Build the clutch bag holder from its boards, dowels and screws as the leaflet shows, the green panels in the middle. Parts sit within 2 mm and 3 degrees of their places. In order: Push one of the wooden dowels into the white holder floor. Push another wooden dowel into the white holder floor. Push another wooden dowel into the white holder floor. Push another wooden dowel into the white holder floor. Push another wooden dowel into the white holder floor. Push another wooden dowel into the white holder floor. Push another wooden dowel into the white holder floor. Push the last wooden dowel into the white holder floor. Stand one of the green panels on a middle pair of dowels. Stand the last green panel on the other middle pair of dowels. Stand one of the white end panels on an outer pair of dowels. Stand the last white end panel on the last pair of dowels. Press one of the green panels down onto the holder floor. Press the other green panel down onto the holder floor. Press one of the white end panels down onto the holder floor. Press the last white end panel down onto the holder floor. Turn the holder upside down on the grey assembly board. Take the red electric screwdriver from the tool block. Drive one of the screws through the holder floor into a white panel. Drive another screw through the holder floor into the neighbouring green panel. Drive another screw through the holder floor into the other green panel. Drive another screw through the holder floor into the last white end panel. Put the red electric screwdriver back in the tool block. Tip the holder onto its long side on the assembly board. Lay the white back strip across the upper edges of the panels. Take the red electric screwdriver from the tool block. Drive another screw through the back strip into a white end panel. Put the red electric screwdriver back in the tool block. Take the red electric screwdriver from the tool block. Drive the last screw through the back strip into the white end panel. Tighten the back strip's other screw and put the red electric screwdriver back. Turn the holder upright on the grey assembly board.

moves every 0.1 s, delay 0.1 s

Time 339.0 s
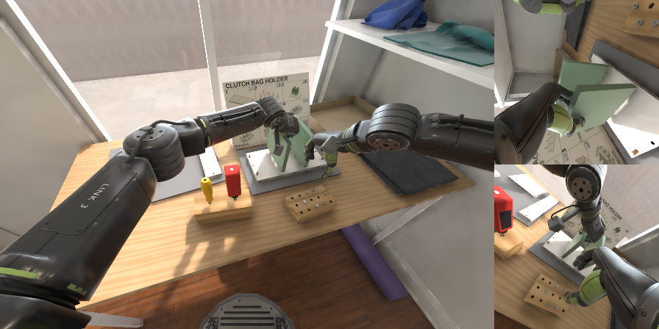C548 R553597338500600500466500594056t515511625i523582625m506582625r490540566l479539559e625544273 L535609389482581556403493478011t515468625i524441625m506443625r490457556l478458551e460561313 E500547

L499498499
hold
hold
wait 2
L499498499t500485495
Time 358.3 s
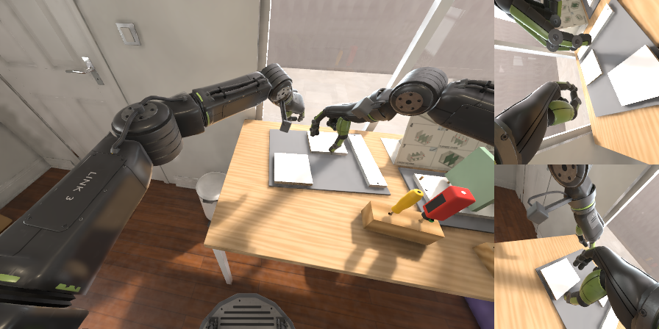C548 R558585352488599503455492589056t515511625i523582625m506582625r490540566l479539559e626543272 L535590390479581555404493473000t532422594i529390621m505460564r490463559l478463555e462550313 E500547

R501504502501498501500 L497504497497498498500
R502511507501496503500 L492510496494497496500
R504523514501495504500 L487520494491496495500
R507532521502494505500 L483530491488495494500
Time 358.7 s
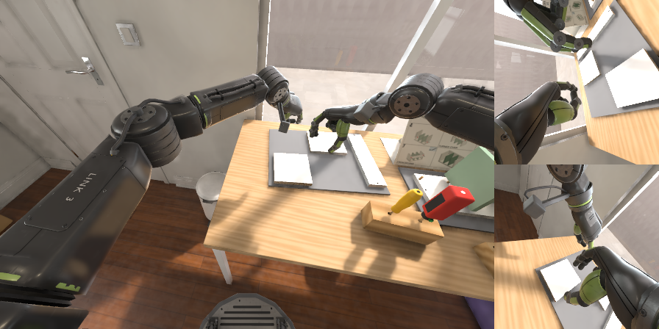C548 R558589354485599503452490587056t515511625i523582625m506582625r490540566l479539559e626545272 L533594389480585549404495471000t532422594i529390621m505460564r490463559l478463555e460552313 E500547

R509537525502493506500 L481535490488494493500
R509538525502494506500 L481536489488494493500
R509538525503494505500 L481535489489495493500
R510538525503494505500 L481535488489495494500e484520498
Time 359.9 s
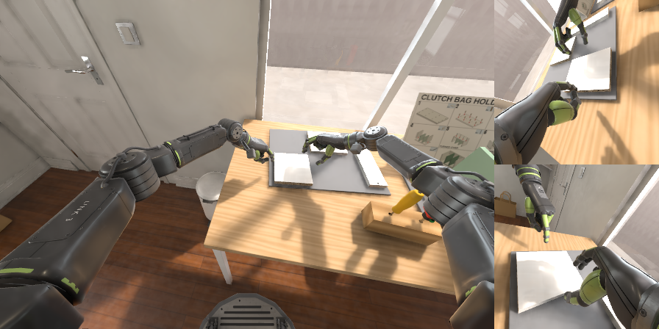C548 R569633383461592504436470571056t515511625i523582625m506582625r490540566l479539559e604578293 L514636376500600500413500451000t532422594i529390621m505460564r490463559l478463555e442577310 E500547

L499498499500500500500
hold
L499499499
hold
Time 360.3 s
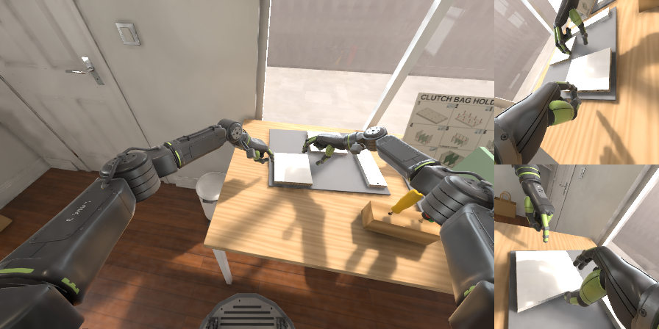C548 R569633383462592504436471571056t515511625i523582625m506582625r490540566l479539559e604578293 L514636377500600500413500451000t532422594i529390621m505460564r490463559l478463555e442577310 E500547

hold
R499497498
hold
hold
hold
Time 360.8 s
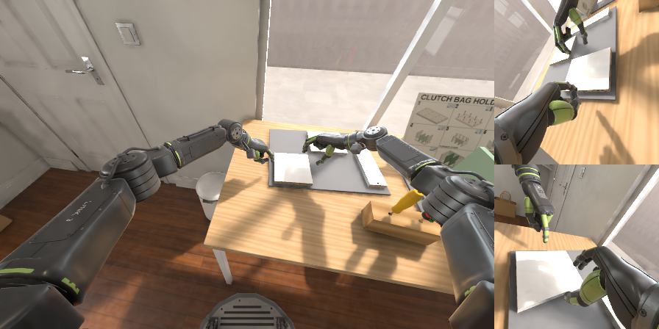C548 R569632383462592504436471571056t515511625i523582625m506582625r490540566l479539559e604578293 L514636377500600500413500451000t532422594i529390621m505460564r490463559l478463555e442577310 E500547

R492503500 L504503499
R485508502500499500500 L510508500
R482512502 L513510500
R484513502 L510511500
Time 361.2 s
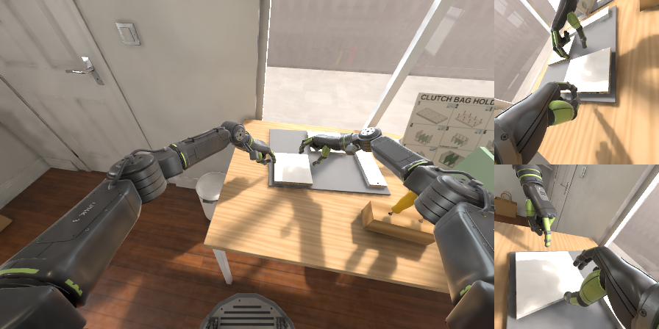C548 R564636384462592503435471570056t515511625i523582625m506582625r490540566l479539559e601580295 L518639377500600500413500451000t532422594i529390621m505460564r490463559l478463555e447579310 E500547

R490512501 L506510499
R495509499 L502509498
R498504498
L499501498
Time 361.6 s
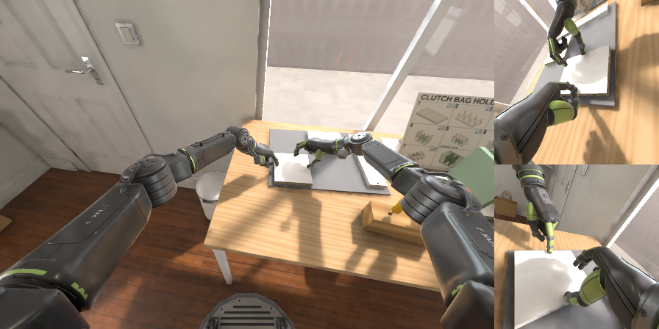C548 R562640385462592503435471570056t515511625i523582625m506582625r490540566l479539559e597582297 L520643377501600500413501450000t532422594i529390621m505460564r490463559l478463555e451581310 E500547

R498503498t500500499
hold
R500501498 L498499499i500501500
R508496497 L491495501
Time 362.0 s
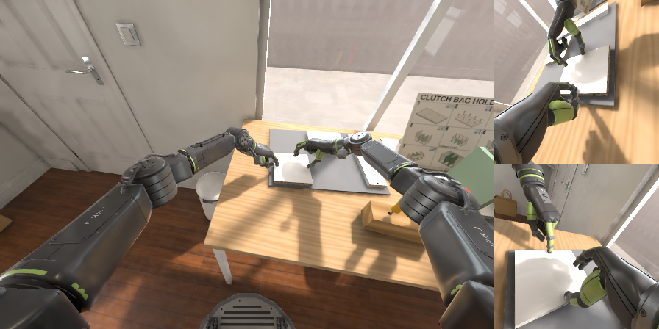C548 R562640385462593503435471570055t515512624i523582625m506582625r490540566l479539559e597582297 L520643378501600500413501450000t532422594i529389621m505460564r490463559l478463555e451581310 E500547

R516491496 L485492503
R514494497 L487495502
R506501497 L493501498
R501508497 L497505497
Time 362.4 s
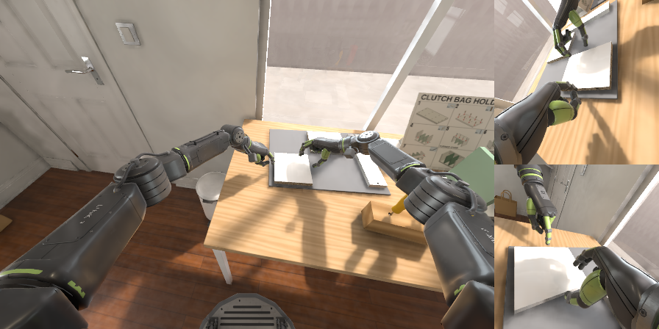C548 R568639384462592503435471570055t515512624i523582625m506582625r490540566l479539559e598581296 L515642378500600500413501451000t532422594i529390621m505460564r490463559l478463555e447581309 E500547

R498510498 L499505499
R492506499 L502503499
R488500499 L503500498
R488498499e498497502 L502499497
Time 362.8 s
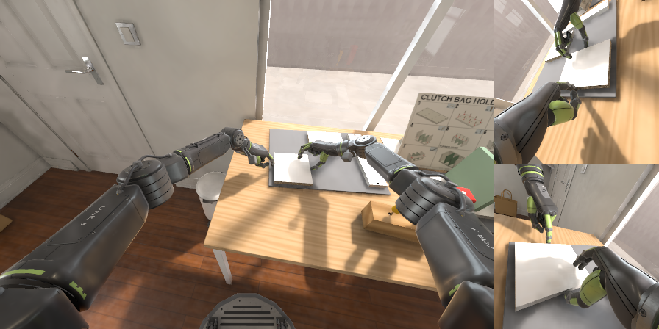C548 R565642385462592503435471570057t514511624i523582625m506582625r490540566l479539559e596583296 L516644378500600500413500450000t532422594i528391622m505460564r490463559l478463555e449581309 E500547

R490498499t501501501e496497503 L502498497
hold
R494499498t504505501 Li502497499
Li503496499
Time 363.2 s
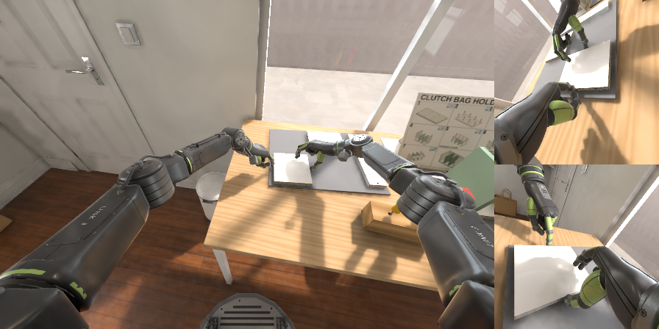C548 R564642385462593503435471570061t512507624i523582625m506582625r490540566l479539559e596582297 L516644378500600500413500450000t532422594i527394623m505460564r490463559l478463555e449581309 E500547

Rt505508500 L501499498i503495498
Rt506508500 Li503494498
Rt506509500 Li503493497
R495497498t507509500 Li503492497
R495495498500500500500t507510500 L500499497
R495492499t508510500 Li504491496
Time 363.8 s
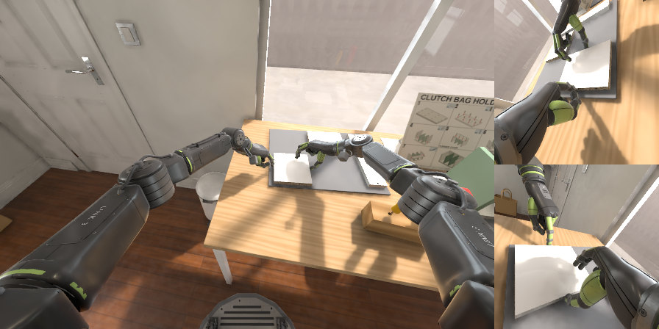C548 R564642385463593503435471570059t512508624i523582625m506582625r490540566l479539559e596582297 L516644379500600500413501450000t532422594i528394623m505460564r490463559l478463555e449581309 E500547

R494488499500500500500t508511500 Li504491496
R493483499500500499500 Li504491496
R492479499500501498500t507512500
R490476499500501498500t507512500 L503499497i504490496
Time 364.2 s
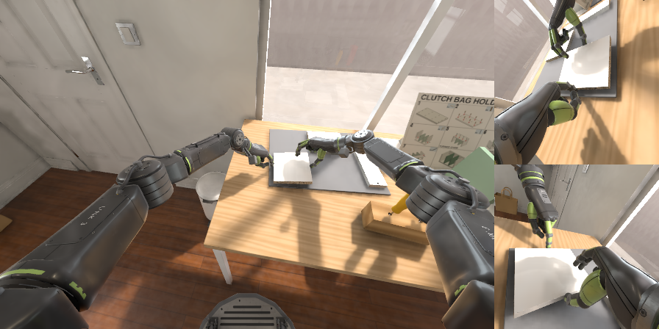C548 R563636385465594503434474571058t514509624i523582625m506582625r490540566l479539559e601579296 L515644379500600500414500450000t532422594i528393622m505460564r490463559l478463555e448581309 E500547

R488475499500500498500t507512500
R486474500500500498500t507512500 Li504489495
R485474500500500498500t507512500 L504500497i505488495
R483474500500500497500e501481505 Li505487494
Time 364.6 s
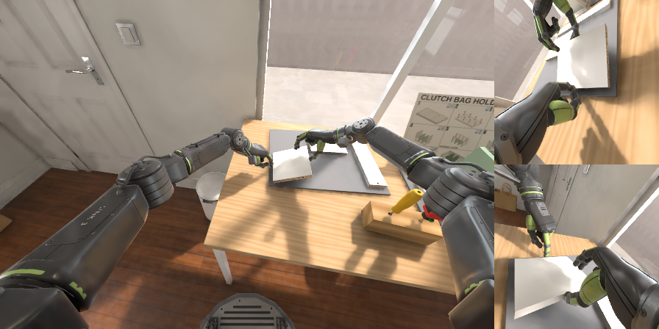C548 R560626385469595503433476571055t515512625i523582625m506582625r490540566l479539559e604572295 L515645379500600500414500450000t532422594i528393622m505460564r490463559l478463555e449582309 E500547

R481476500500500497500 L505500496
R478477500500500497500 L505500496i505487494
R477480500499500497500t506509499
R476482500499500498500 L503499497i506487494
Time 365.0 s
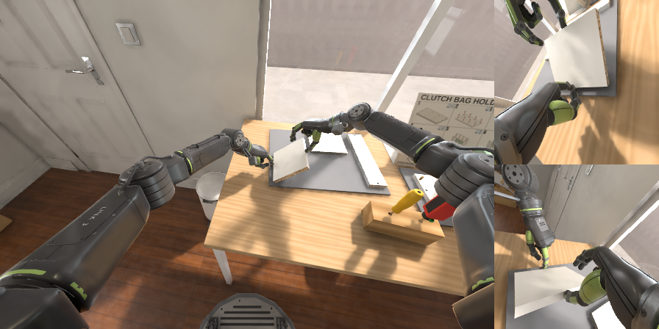C548 R553616386475597502432481571054t517513625i523582625m506582625r490540566l479539559e604564298 L515646379500600500414500450000t532422594i528391622m505460564r490463559l478463555e450582309 E500547

R476485500500500498500t504508499
R476488500500500497500 L502497497
R477491500t501505499 L501496497
R477493500500501498500t500503500 L499496498
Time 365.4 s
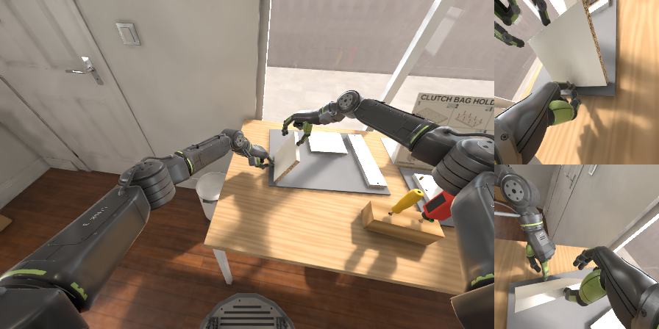C548 R544610387478598501431484571049t520518624i523582625m506582625r490540566l479539559e600559301 L515646379500600500413500450000t532422594i531385619m505460564r490463559l478463555e449582309 E500547

R479495501501501497500t499500500e488492508 L497496498
R481496501501500498500t498498500e489493506 L496496498i502494497
R483497500t497497500e489496507 L496497498
R485498500500500499500t497496500 L496497498i500499499e500498502
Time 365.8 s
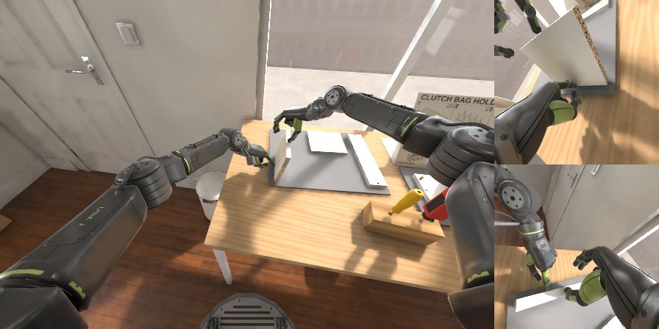C548 R537608387481598502431486571050t518517624i523582625m506582625r490540566l479539559e597556303 L514645379500600500413500450000t532422594i533380617m505460564r490463559l478463555e448582309 E500547

R487498499500500498500t497496501 L496496499i499501500
R489498499t498496501 L495497500i498505503
R490499499500500499500t499497500 L495499499i497509504
R491499499500500499500 L497497498i497509504
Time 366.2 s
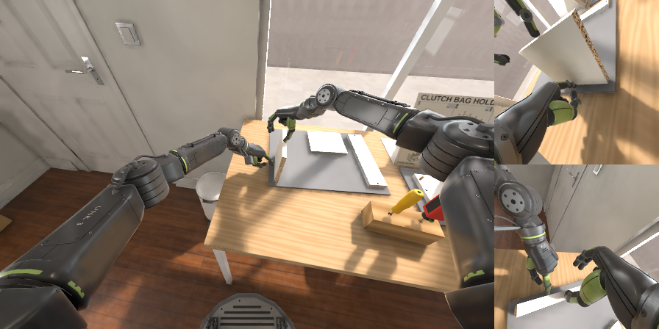C548 R531608388483599501431487571054t514513624i523582625m506582625r490540566l479539559e593554305 L512644379500600500413500450000t532422594i531385619m505460564r490463559l478463555e446581309 E500547

R492499499t501498500 L497497498
R495499499t501498500
R497499499t501498500
hold
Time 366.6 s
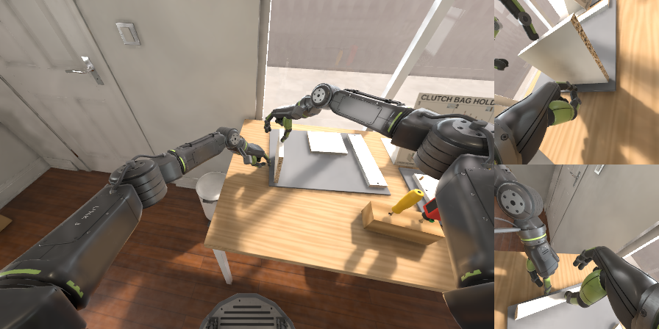C548 R529608388484599501430488571056t515511624i523582625m506582625r490540566l479539559e592554305 L512644379500600500413500451000t532422594i529390621m505460564r490463559l478463555e445581309 E500547

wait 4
R500500499
hold
Rt501499501
hold
L499498499
R499500498 L499496499
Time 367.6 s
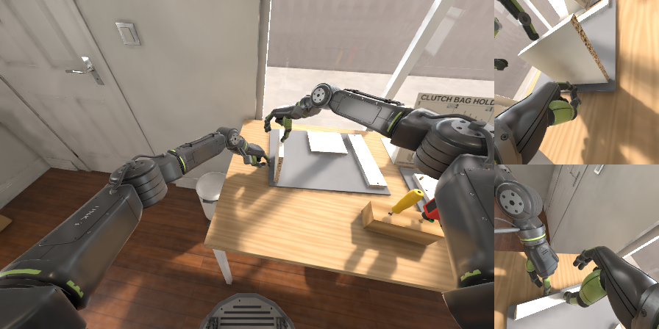C548 R530608388484599501431488571056t515511625i523582625m506582625r490540566l479539559e592554306 L512644379500600500413500451000t532422594i529390621m505460564r490463559l478463555e445581309 E500547

R499493498t500500499 L496486499
R499485498501499499500t500502500i500495501m500495500 L490475499500499500500
R499481497503496498500t499504500i500495501 L484468497500496500500
R500485496505492497500t499505500i500495500m500495500 L479467493500491500500
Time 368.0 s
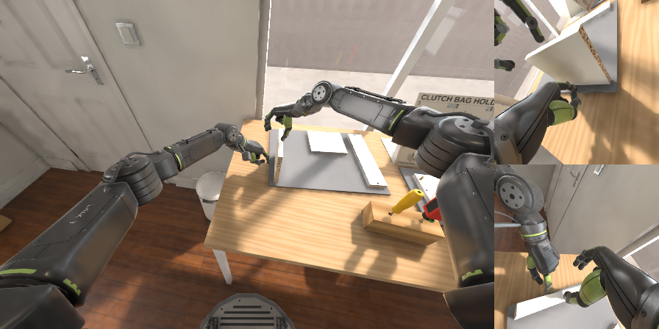C548 R530604388485599502429488570053t516512625i523580626m506579626r490540566l479539559e592552305 L509637378500600500414500449000t532422594i529390621m505460564r490463559l478463555e438577310 E500547

R501492493507486494500t500504500m500497500 L469471486500485500500e455480496
R503497491509481492500t500504500i500498500 L459476479500481500500
R504500490510479491500t501507499i500495499m500496499r500500499 L454481474499479500500
R505502489511479491500t500501500i500499500m500499500 L454484472499478499500
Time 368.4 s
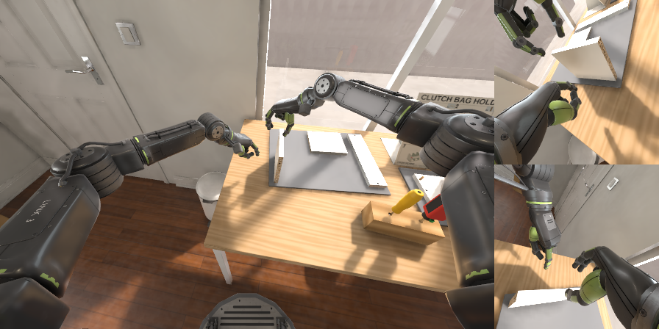C548 R531602386493599511414489550043t515517625i523575626m506575625r490540566l479539559e594553304 L494625372500600501428500430000t532422594i529390621m505460564r490463559l478463555e416569306 E500547

R505503489511478490500t499500500m500501500 L455487471499477500500
R506503490511478490500t500498500 L458490473499477500500
R505502492509481492500e502501500 L468492480500480500500
R503502494506486494500e500499500 L480496487499485500500
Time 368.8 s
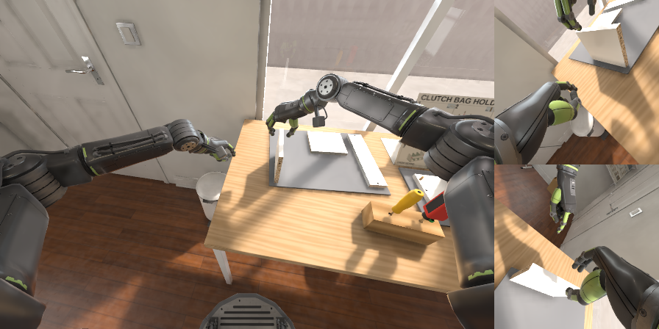C548 R534603383501597525403495522042t515518625i523575626m506575625r490540566l479539559e596554303 L477621362500600501452501412000t532422594i529390621m505460564r490463559l478463555e402567298 E500547

R501500497503493497500r500500501 L492498494499492501500
L498499498
hold
R500499498500500500500
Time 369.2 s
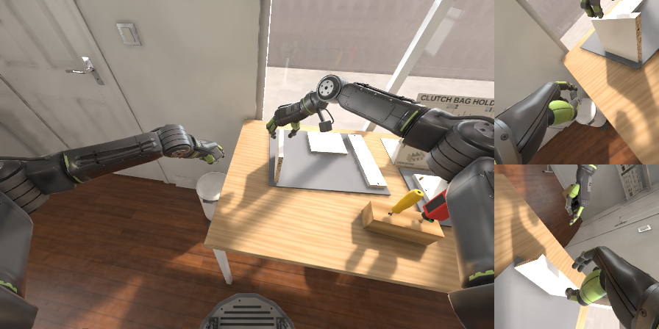C548 R535604382503595531400500509042t515518624i523575626m506576625r490540566l479539559e597554303 L472620359500600500465500406000t532422594i529390621m505460564r490463559l478463555e398567295 E500547

R500498498
hold
R501498499 L501500499
R501498499
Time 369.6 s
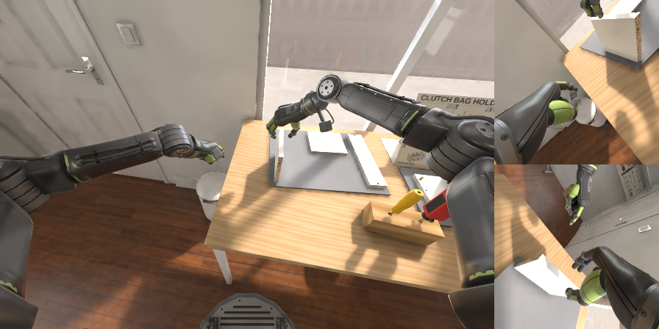C548 R535604382503595531400500509042t515518624i523575626m506576625r490540566l479539559e597554303 L472620359500600500465500406000t532422594i529390621m505460564r490463559l478463555e398567295 E500547

hold
hold
R500508499500502500500
R500517500500504500500
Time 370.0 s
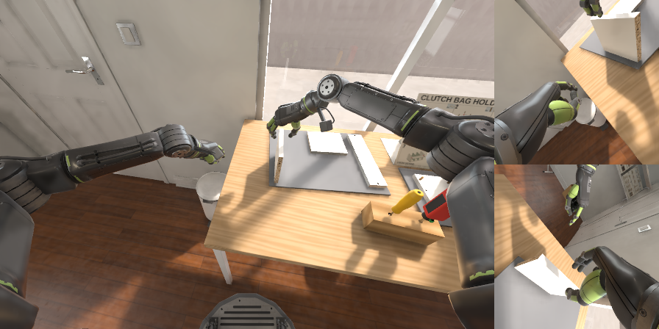C548 R535604382503595531400500510042t515518624i523575626m506576625r490540566l479539559e597554303 L472620359500600500465500406000t532422594i529390621m505460564r490463559l478463555e398567295 E500547

R500523499500504500500
R500523499
R500522499
R500518499
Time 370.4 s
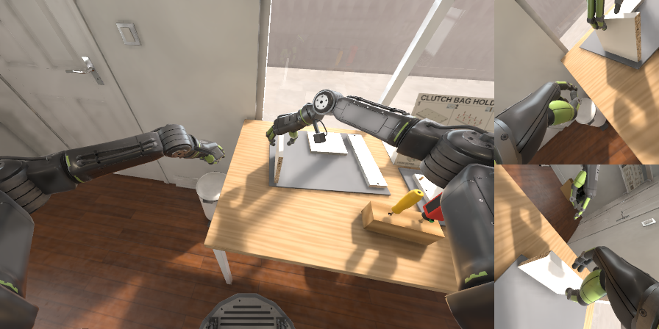C548 R535615382504595530401500514042t515518624i523575626m506576625r490540566l479539559e596559303 L472620359500600500465500406000t532422594i529390621m505460564r490463559l478463555e398567295 E500547

R500510498
R500502498
hold
Rt500505500i500494500m500495500
hold
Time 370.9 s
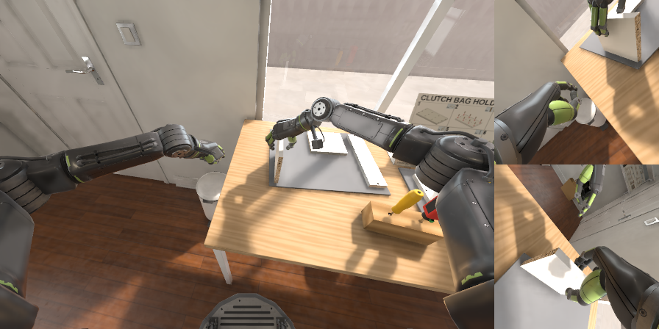C548 R535618382504595530401500514042t515518624i523575626m506575625r490540566l479539559e596561303 L472620359500600500465500406000t532422594i529390621m505460564r490463559l478463555e398567295 E500547

Rt500505500i500494500m500495500
Rt500504500i500494500m500495500
Rt499504500i500494500m500495500
Rt499504500i500494500m500495500
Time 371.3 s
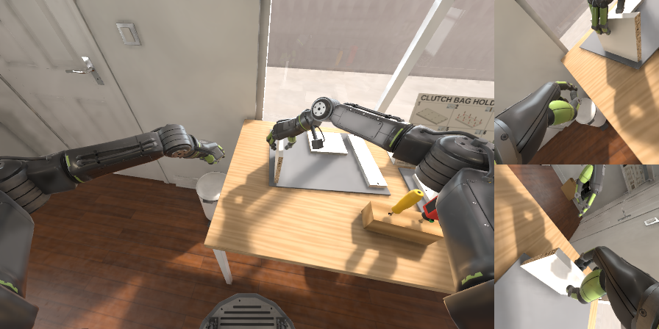C548 R535618382504595530401500514028t516524624i523566626m506568625r490540566l479539559e596561303 L472620359500600500465500406000t532422594i529390621m505460564r490463559l478463555e398567295 E500547

Rt500504500i500494500m500495500
Rt500504500i500494500m500495500
Rt500505500i500494500m500495500
Rt500505500i500493500m500495500
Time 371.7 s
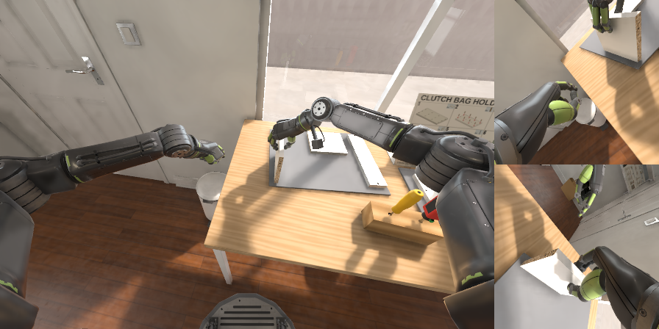C548 R535618382504595530401500514016t515529624i524559626m506562625r490540566l479539559e596561303 L472620359500600500465500406000t532422594i529390621m505460564r490463559l478463555e398567295 E500547

Rt500499500i500498499m500495500
Rt500499500m500495500
Rm500494500
Rt500506499i500497499m500499499
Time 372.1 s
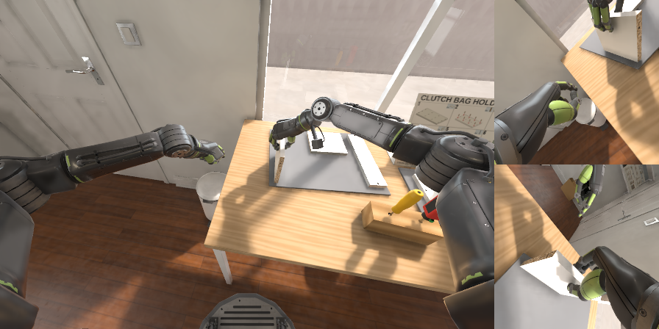C548 R535618382504595530401500514014t515528625i524557626m506557626r490540566l479539559e596561303 L472620359500600500465500406000t532422594i529390621m505460564r490463559l478463555e398567295 E500547

Rt501513497i499494499m500498498r500501498l500500499
Rt501518495i498492498m499495497r500500497l500500497
R500497499t502518494i498491497m499492496r500500497l501500497
R500488499r500500497e499492501
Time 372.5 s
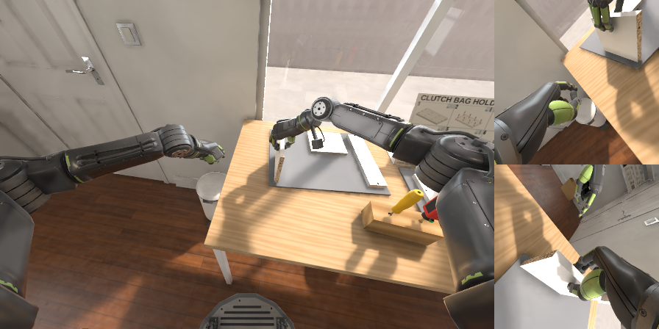C548 R535618382504595530401500514011t515530625i524556626m506556625r490540564l478540557e596561303 L472620359500600500465500406000t532422594i529390621m505460564r490463559l478463555e398567295 E500547

R500477499t502517495i498490496r500500497l501501498
R500470498501503500500r500500497l500500498
R502469496500506500500
R510470494500512500500r500500497l500500498
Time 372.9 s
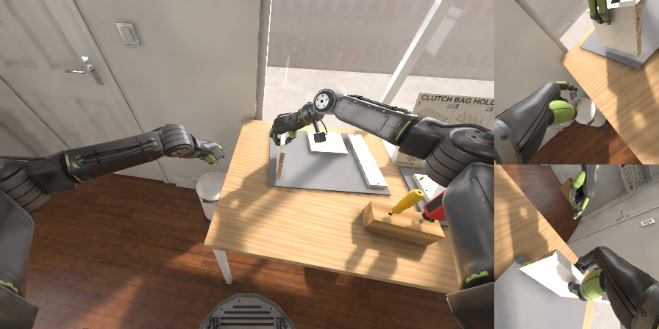C548 R535611382505595531401500515011t515530624i524556626m506556625r490540561l479540555e597556302 L472620358500600500465500406000t532422594i529390621m505460564r490463559l478463555e398567295 E500547

R518472490500516500500
R523474487500518500500e520476485
R527475485500519500500r499501498l500501498e521477482
R529476484500519500500e521481480
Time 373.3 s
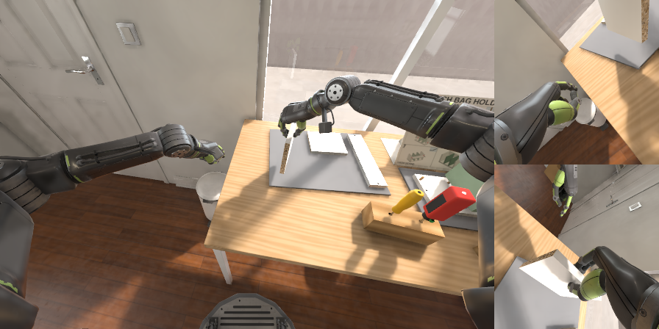C548 R544598377512595528408500540011t515530624i524556626m506556625r491540558l479540553e608544295 L472620359500600500465500406000t532422594i529390621m505460564r490463559l478463555e398567295 E500547

R531477483500519500500e521484478
R532477483500518500500r500502499l500501499e519485478
R533477482500518500500e518487477
R533478482499519500500e516489478
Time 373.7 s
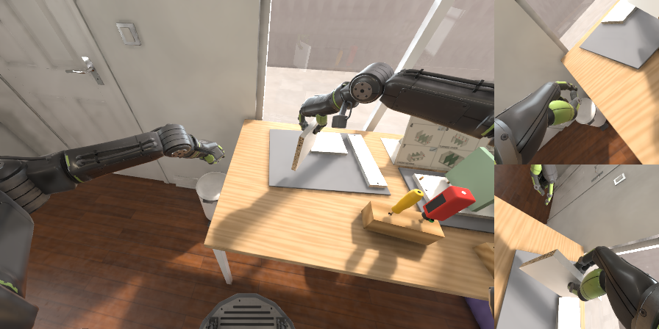C548 R556590371519595525421500561011t515530624i524556626m506556625r490541557l478541551e615539287 L472620359500600500465500406000t532422594i529390621m505460564r490463559l478463555e398567295 E500547

R534478482499519500500
R534478482500519499500
R534478481500519499500
R534478481499518500500
